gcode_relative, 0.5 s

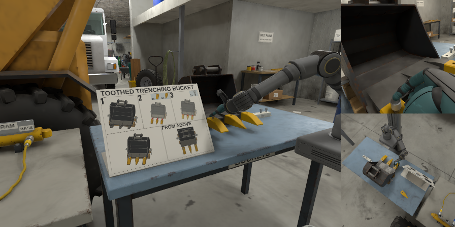R 426 443 115, 69 37 -61, 49 -87 2, 17, tips 13 18 104, 15 59 105, 5 36 62. Base. Camera -302 1037 378, 86 -43 -27, -45 -89 0

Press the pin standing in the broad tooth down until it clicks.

G91 G1 X0.3 Y0.7 Z-6.9 A0.0 B0.0 C0.0 S17.8
M100 (index) -1.8 1.7 0.1
